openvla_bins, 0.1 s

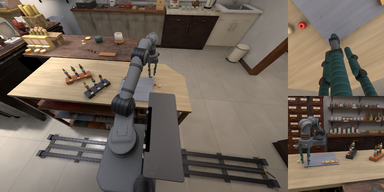R 68 -204 905, 4 66 75, -100 4 2, 42. Camera 661, 0 -59 -81

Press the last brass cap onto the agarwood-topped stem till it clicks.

128 128 128 128 130 129 84
